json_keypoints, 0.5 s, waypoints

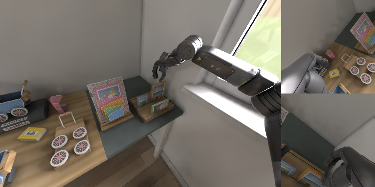R 629 -211 990, 7 3 -100, 93 36 8, 22, tips 15 29 124, 24 66 126, 7 65 126, -10 40 66, -21 39 59. L 339 322 1123, 0 0 -100, -100 0 0, 96, tips 15 12 123, 21 -106 124, 4 -106 125, -13 -107 122, -28 -104 102. Base. Head -11 29. Camera 169 -17 1269, 76 -16 -63, -18 -98 3
{"right": {"points": [620.3, -214.3, 1109.5, 609.7, -218.8, 988.3, 648.4, -203.8, 991.5], "thumb": [15.4, 28.7, 124.2], "index": [23.6, 65.6, 125.5], "middle": [6.7, 64.9, 125.6], "ring": [-10.2, 40.0, 65.9], "little": [-21.3, 39.3, 59.2]}, "left": {"points": [339.2, 321.9, 1242.5, 281.1, 321.6, 1122.6, 397.1, 321.7, 1122.4], "thumb": [15.0, 12.0, 123.1], "index": [21.1, -105.7, 124.2], "middle": [4.0, -106.2, 125.3], "ring": [-12.6, -106.9, 121.5], "little": [-28.2, -104.4, 102.2]}, "base": [0.0, 0.0, 0.000], "head": [-0.185, 0.509]}

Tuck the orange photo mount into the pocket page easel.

{"right": {"points": [618.3, -227.8, 1073.2, 610.6, -231.2, 951.7, 649.3, -216.4, 956.0], "thumb": [15.4, 28.8, 124.2], "index": [23.8, 66.0, 125.6], "middle": [6.6, 65.0, 125.6], "ring": [-10.3, 40.6, 65.1], "little": [-21.3, 39.4, 59.1]}, "left": {"points": [339.5, 322.4, 1242.3, 281.4, 322.0, 1122.4, 397.4, 322.1, 1122.2]}, "base": [-0.2, -0.1, 0.000]}
